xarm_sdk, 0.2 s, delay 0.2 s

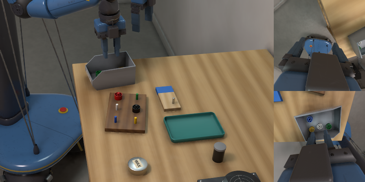R 523 -150 98, 4 0 -100, -70 -72 -3, 30. L 530 73 112, 5 -2 -100, 0 -100 2, 94. Camera 1172 -1301 902, -35 73 -59, 89 45 4
right.set_servo_cartesian([522.9, -150.3, 98.3, -178.3, -1.5, -44.2])
right.set_gripper_position(273)
left.set_servo_cartesian([530.3, 73.3, 111.9, 178.9, -3.0, 0.0])
left.set_gripper_position(850)

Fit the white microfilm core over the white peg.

right.set_servo_cartesian([523.7, -149.8, 56.8, -179.3, -0.6, -44.2])
left.set_servo_cartesian([530.0, 73.5, 112.0, 178.9, -3.0, 0.0])
